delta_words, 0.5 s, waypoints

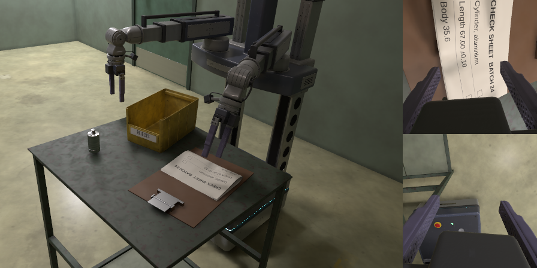R -299 584 1369, 0 100 0, -60 0 80, 80. L 83 561 925, -25 90 -35, -53 -43 -73, 80. Camera 623, 4 47 88, 100 -9 0

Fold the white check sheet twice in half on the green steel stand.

R right 0 L right 2 down 1 away 4 tipnear 3 cw 14 tipright 6 close 3
